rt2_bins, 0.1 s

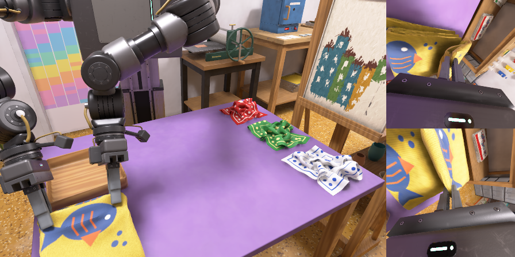R 679 -165 935, 56 28 -78, 78 15 61, 7. L 640 -40 936, 64 2 -77, 71 36 61, 7. Base. Camera 1032 65 1335, -84 14 -52, 17 99 0

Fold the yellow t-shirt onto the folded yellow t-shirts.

0 122 126 123 127 130 128 242 123 126 124 127 131 128 240 128 128 128
